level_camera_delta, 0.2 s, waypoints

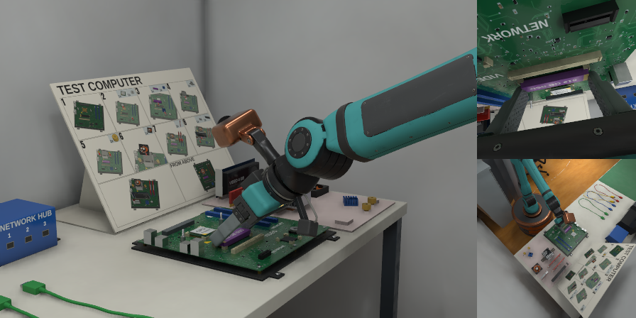R -11 359 1067, -59 70 39, -55 0 -83, 79. Camera 388, 0 22 98, 100 1 0

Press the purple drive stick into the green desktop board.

R500497500500500500511
